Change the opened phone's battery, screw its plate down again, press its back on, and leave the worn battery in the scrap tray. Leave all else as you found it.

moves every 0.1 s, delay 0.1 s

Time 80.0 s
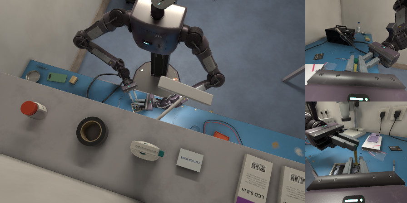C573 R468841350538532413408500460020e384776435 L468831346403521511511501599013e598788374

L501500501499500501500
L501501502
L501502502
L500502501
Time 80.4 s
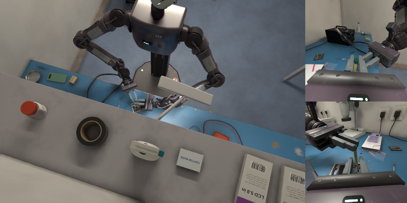C573 R468841350538532413408500460020e384776435 L468831347403521510511502599013e598788375

hold
hold
hold
hold
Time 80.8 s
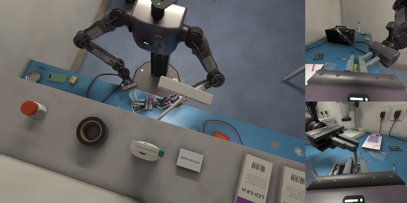C573 R468841350538532413408500460020e384776435 L468831347403521510511502599013e598788374

hold
hold
hold
hold
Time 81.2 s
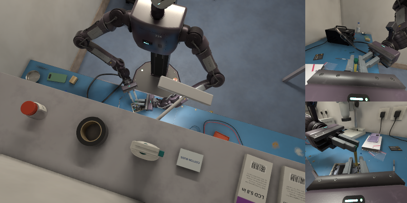C573 R468841350538532413408500460020e384776435 L468831347403521510511502599013e598788374

R501500500
R503500496 L501503501
R505501493 L501506501
R507501492499500502500 L501507501
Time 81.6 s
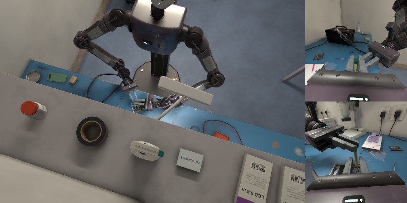C573 R469841349538532413408500460020e385777434 L468831347403520511511502599013e598788375

R511501493498500504500 L501508501
R514502487499500504500 L501508501500499498500
R518503480
R520503475500499500500
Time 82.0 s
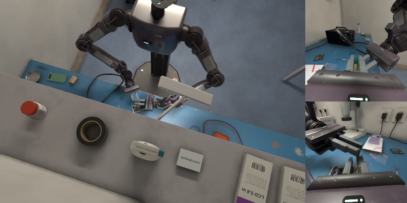C573 R473842342535532412408495461022e389781428 L468831346402519510510503599013e598788375

R518505477501498499500e513507478
R505504484503498495500 L499507502
R492503493504499491500 L498506502
R484499506503500493500
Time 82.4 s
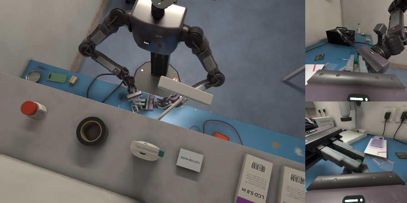C573 R476843334538532413408500460020e391781424 L468831346402519510510503599013e598788375

R485496521
R486495527 L501506503
R488495527499501501500
R498497519497500505500
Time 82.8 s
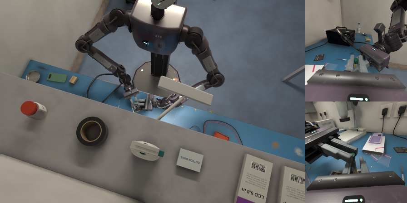C573 R469842344539532414408505460020e386778432 L468831347402519510510503599013e598789375

R509499509496500509500 L502506501
R515501493497500507500e509508485
R514503479
R515504474
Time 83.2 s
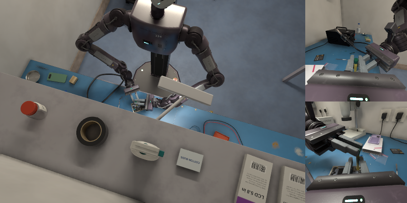C573 R472842343536532412408494461021e389781428 L468831346402519510510503599013e598788375

R512504475501499499500
R503503483503499494500
R493501492504500491500 L500506503
R488498503503500494500
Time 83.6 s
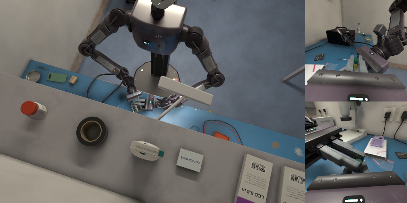C573 R475843334538532413408501460020e391782425 L468831346402519510510502599013e598788375

R490497514
R491497516
R493497514
R493497513e495495506
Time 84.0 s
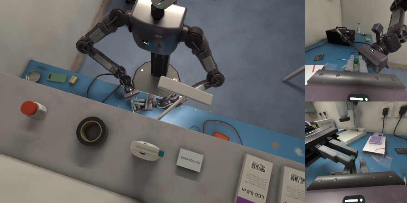C573 R471842339540533414409505460021e387779430 L467831347402519510510503599013e598789375

R493497513e495494506
R494498512
R496498511499500500500
R503499510497500504500
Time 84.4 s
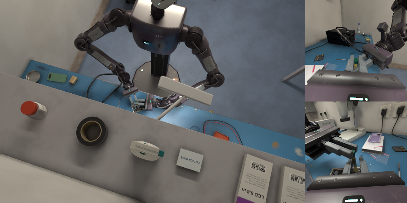C573 R469842344539532414409504460020e385777433 L467831347402519510510503599013e598789375

R510500507496500509500 L502505501
R511500499
R508501491499500502500
R508501488
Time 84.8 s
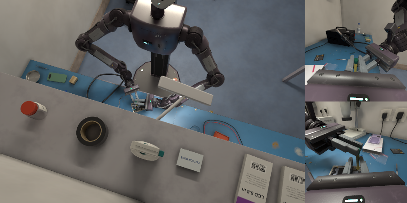C573 R471842345536532413408495460021e388780431 L468831346402519510510502599013e598788375

R507502488
R500501490503500495500
R492501494504500491500 L501504502
R489499502503500493500
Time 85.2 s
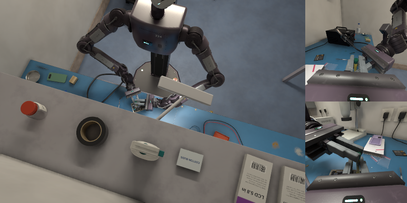C573 R472842340538532413408501460020e388780429 L468831346402519510510502599013e598788375

R492498511
R494496514
R494497515499500501500e495494506 L502503502
R495497518498500503500
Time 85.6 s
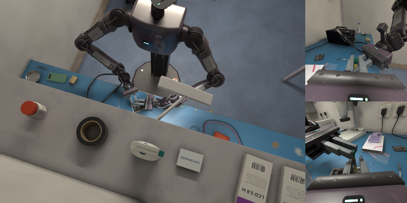C573 R469842344539533414409505460020e385778433 L468831347402520510510503599013e598788375

R497497519498500504500 L501502501
R500498514499500503500
hold
R501500501
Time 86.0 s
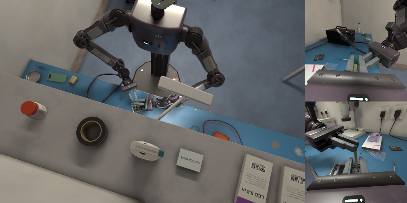C573 R468841350538532413408500460020e384777436 L468831347403520510510502599013e598788375

hold
hold
hold
hold
R500500501 L500501501
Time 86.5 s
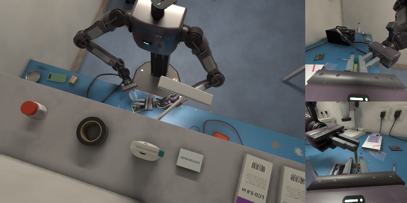C573 R468841350538532413408500460020e384777436 L468831347403520510510502599013e598788375

R500500502 L499500501
R499500503
R499499503 L498500502
R498499503 L498500503
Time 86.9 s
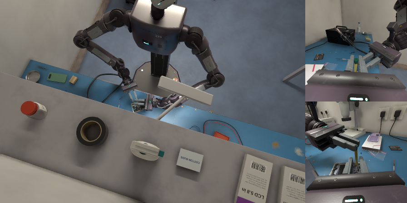C573 R468841351538532413408500460020e384777437 L467831347403521510510502599013e598788375

R498500503 L498499504
R498500503 L497497503
R497499504 L496496504
R493499507 L493497508499500501500e496500497
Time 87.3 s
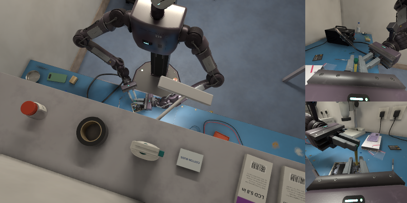C573 R466841352538532413408500460020e383776438 L466830348403521510510502599013e598789375

R489499510 L491499511e495502498
R489500509 L491500510499500501500
R493500507 L494501508499500501500
R497500504 L497501505
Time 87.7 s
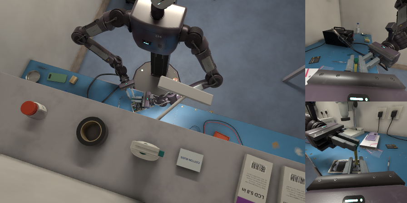C573 R462841355538532413408500460020e382773441 L462831352402520510510504599013e596790374

R500499501 L500500502
hold
hold
hold
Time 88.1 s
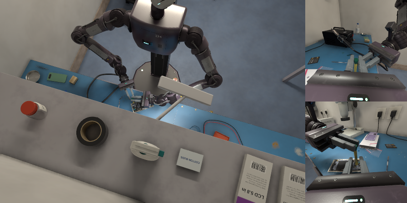C573 R462841355538532413408500460020e382773442 L462831352402519509510504599013e596790375

hold
hold
hold
hold
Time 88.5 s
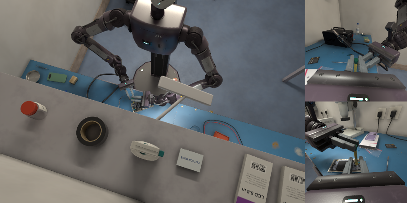C573 R462841355538532413408500460020e382773442 L462831352402519509510504599013e596790375

hold
L501501500
L501502500
hold
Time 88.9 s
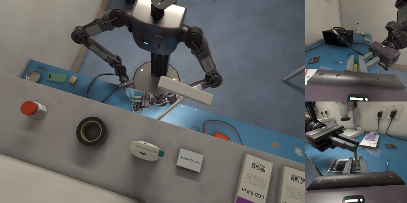C573 R462841355538532413408500460020e382773442 L462831352402519510510504599013e596790375

L500501501
hold
hold
hold
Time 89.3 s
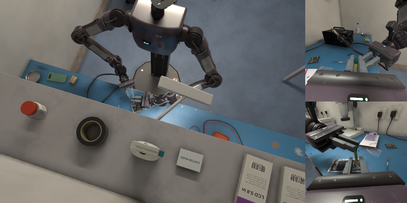C573 R462841355538532413408500460020e382773442 L462831352402519509510504599013e595790375

hold
hold
hold
hold
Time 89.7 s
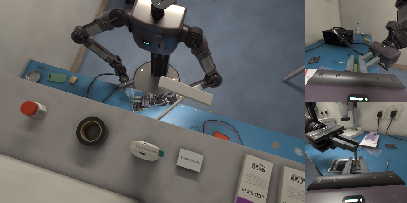C573 R462841355538532413408500460020e382773442 L462831352402519509510504599013e595791375

L501499501501501500500
L501498501
L501497500500500501500
hold
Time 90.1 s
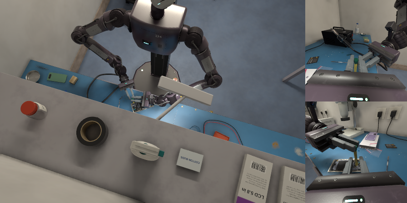C573 R462841355538532413408500460020e382773442 L462831352402519510511503599013e595790374

L501499501
L501500501
L500501501
L500502501
hold
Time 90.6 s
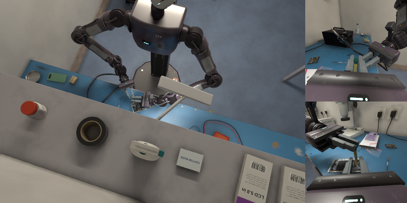C573 R462841355538532413408500460020e382773442 L462831352402518510511503599013e595791375

hold
hold
hold
hold
hold
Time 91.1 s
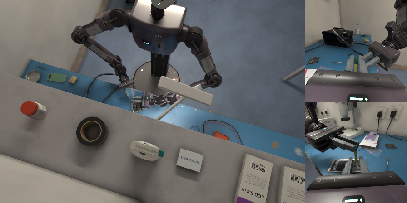C573 R462841355538532413408500460020e382773442 L462831352402518510511503599013e595791375

hold
hold
hold
L501499501
L501498501
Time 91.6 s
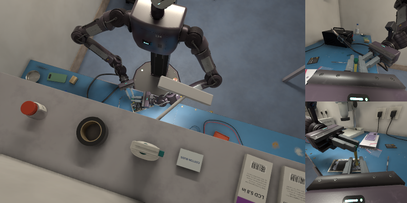C573 R462841355538532413408500460020e382773442 L462831352402518510511503599013e595791375

hold
L501498501500500500500
hold
L501500500
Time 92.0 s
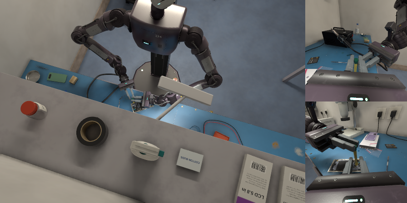C573 R462841355538532413408500460020e382773442 L462831352402519510511503599013e596790375

hold
L500501501
hold
hold
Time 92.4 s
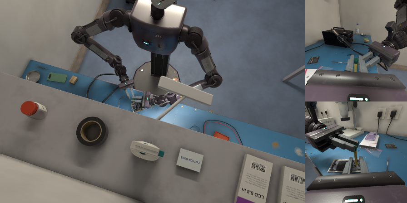C573 R462841355538532413408500460020e382773442 L462831352402518510511503599013e595791375

hold
hold
hold
hold
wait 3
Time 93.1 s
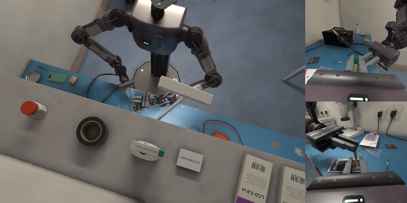C573 R462841355538532413408500460020e382773442 L462831352402518510511503599013e595791375

R503500497 L501503501
R505501493 L501506501
R508501492499500503500 L502507501
R511501492498500505500 L502508501
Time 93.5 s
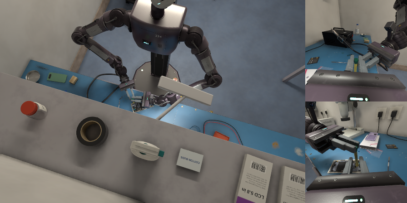C573 R463841353538532413408499460020e383775439 L462831352402517510511503599013e595791375

R515502486
R517503479499500501500
R520504475e512511475
R518505477501499499500
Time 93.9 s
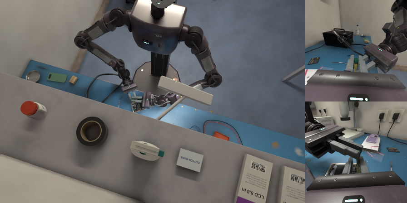C573 R468842345535531412408494461022e387780432 L463831351402516510511504599013e596791375

R505504484504498495500 L498507502
R490503493505498491500 L498506502
R483499507503500493500
R485496521 L500506503
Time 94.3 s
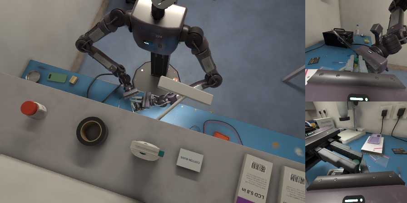C573 R468843339540532414409504460021e386778432 L462831351402517510511504599013e595791375

R486495527
R489495527499500501500
R498496519497500505500
R509499509496500509500 L503506501
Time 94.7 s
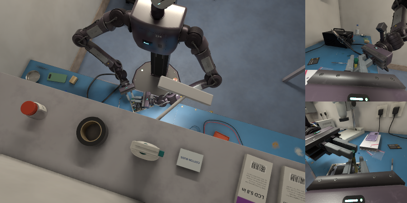C573 R463842350539532414408503460020e383775439 L462831352402517510511504599013e595791375

R514502493497500507500
R513503479e510510479
R514504474e510508476
R512504475501500499500
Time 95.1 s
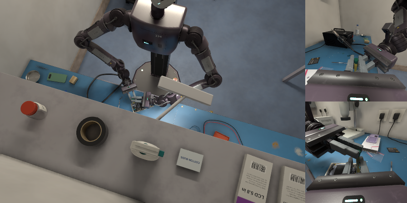C573 R468842345536532412408495460021e387779432 L462831351402517510511504599013e595791375

R503502482503500495500
R493500492504500491500 L500506503
R488498504503500493500
R490497514
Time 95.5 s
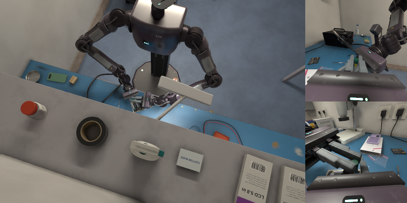C573 R467843340539532414408505460021e386778431 L462831351402517510511504599013e595791375

R492497515 L502506503501500498500
R492497514 L503506502
R493497513
R493497512
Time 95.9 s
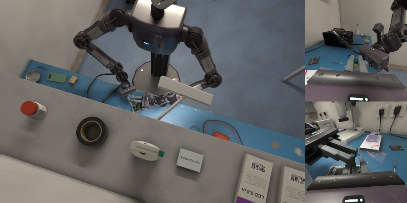C573 R465842345539533414409505460021e384776436 L462831352402517510511504599013e595791375

R494497512
R495498512499500501500
R502499510497500505500 L502505502
R509499507496500509500 L502505501
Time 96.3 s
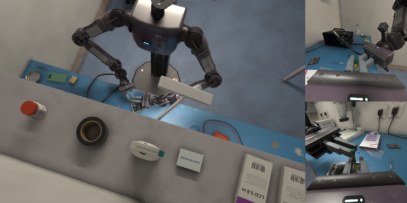C573 R463841351538532413408501460020e383775439 L462831352402517510511504599013e595791375

R511500499497500507500
R509501491e505505487
R508502487
R507502487501500499500
